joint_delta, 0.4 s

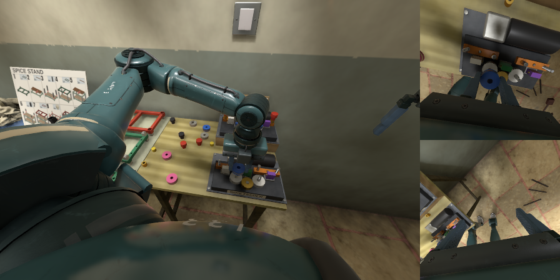R joints 105 31 -88 71 -81 104 -138, 546 -194 263, 0 0 -100, 0 -100 0, 110. L joints 99 40 -102 122 93 -82 107, 364 125 104, 0 0 -100, 44 -90 0, 40. Torso joints 347. Base. Camera 96 48 479, 59 42 -69, 58 -81 0

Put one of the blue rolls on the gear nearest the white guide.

L491501495501487507501497 B500500500
